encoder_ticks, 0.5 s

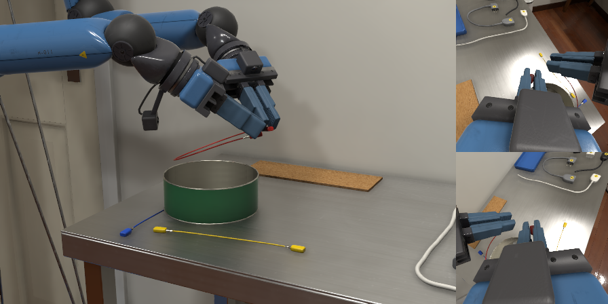R joints -17 13 81 20 -44 -25, 648 11 158, 66 45 -60, 56 -83 1, 10. L joints -6 9 86 30 -49 -38, 640 72 155, 67 -45 -60, -56 -83 0, 10. Torso joints 786. Camera 1107 -862 389, -48 83 -27, 87 50 -2
1856,2199,2970,2274,1544,1758,10,1978,2153,3023,2385,1492,1616,10,786

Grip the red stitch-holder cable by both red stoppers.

1857,2213,2874,2298,1609,1710,0,1980,2166,2920,2435,1544,1504,0,786
